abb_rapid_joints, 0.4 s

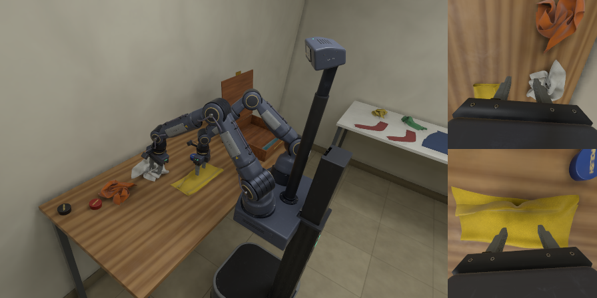R joints -34 62 -6 84 -18 44 33, 480 51 52, 3 0 -100, 19 -98 1, 65. L joints -16 43 -38 84 10 45 -108, 571 299 149, 18 0 -98, 98 1 18, 47. Torso joints 593. Base. Camera -261 1013 1006, 44 -71 -55, -80 -59 11
T_ROB_R: MoveAbsJ [-33.5,62.4,-6.4,84.3,-18.2,43.6,33.0], vmax, fine, tool0;
T_ROB_R: g_MoveTo 65.5;
T_ROB_L: MoveAbsJ [-15.9,42.9,-37.8,84.0,10.3,44.9,-108.4], vmax, fine, tool0;
T_ROB_L: g_MoveTo 46.6;
Set_torso [592.9];
Set_base [0.0,0.0,0.0];

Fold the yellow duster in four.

T_ROB_R: MoveAbsJ [-34.7,67.9,-8.0,80.6,-14.4,42.9,41.5], vmax, fine, tool0;
T_ROB_L: MoveAbsJ [-13.9,43.9,-37.2,80.6,10.4,47.4,-109.1], vmax, fine, tool0;
T_ROB_L: g_MoveTo 43.6;
Set_base [0.0,-0.2,0.0];
